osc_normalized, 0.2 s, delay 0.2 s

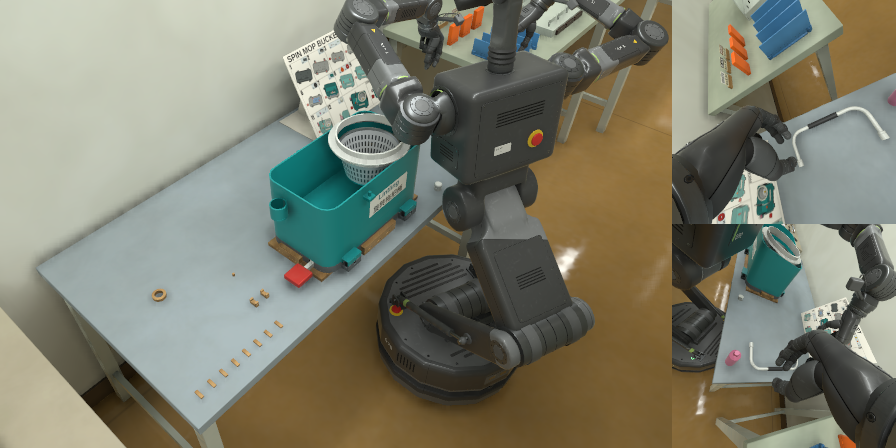R 331 -325 986, 1 0 -100, 7 100 0, 18, tips 15 30 124, 24 63 125, 7 63 125, -10 40 66, -22 39 60. L 476 -112 920, -14 20 -97, -54 80 24, 28, tips 15 -25 125, 23 -68 125, 7 -69 125, -10 -40 66, -21 -39 60. Base. Camera -882 890 1848, 63 -31 -71, -44 -90 0

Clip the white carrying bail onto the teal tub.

[0.000, 0.003, 0.001, 0.000, 0.000, 0.000, 0.63, 0.000, 0.000, 0.000, 0.000, 0.000, 0.000, 0.000, 0.000, 0.000, 0.000, 0.000, 0.000, 0.000, 0.000, 0.000, 0.000, 0.002, 0.000, 0.000, 0.000, 0.000, 0.41, 0.000, 0.000, 0.000, 0.000, 0.000, 0.000, 0.000, 0.000, 0.000, 0.000, 0.000, 0.000, 0.000, 0.000, 0.000, 0.012, -0.020, -0.080]
